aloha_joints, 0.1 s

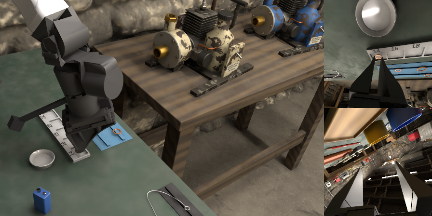R joints -20 -41 162 -12 57 6, 351 -302 933, 93 25 -29, -16 94 28, 75. L joints 29 7 120 39 102 40, 335 156 842, 31 6 -95, -22 97 -1, 13. Camera 436 -435 1399, 8 80 -59, 99 0 14
[0.504, 0.115, 2.094, 0.688, 1.776, 0.704, 0.17, -0.347, -0.708, 2.836, -0.208, 0.992, 0.103, 1.00]

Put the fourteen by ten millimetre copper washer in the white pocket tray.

[0.504, 0.118, 2.100, 0.680, 1.779, 0.704, 0.16, -0.347, -0.708, 2.836, -0.208, 0.992, 0.103, 1.00]
